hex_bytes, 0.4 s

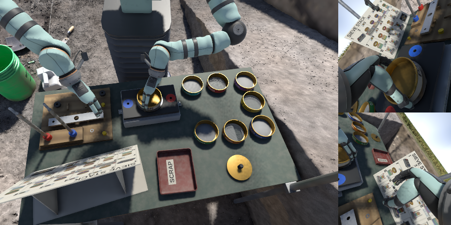R -235 646 355, 0 100 0, 64 0 -77, 50, tips 13 8 104, 17 71 105, 4 71 105. L -50 767 469, 0 100 -1, 34 1 94, 81, tips 13 19 99, 18 -95 101, 4 -93 104. Base. Camera 1587, 4 89 46, 100 -4 0

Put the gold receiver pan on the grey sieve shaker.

80080080080080080062B8008008008008008008008008007F7800833800800800000800800800800800800800800800800800800
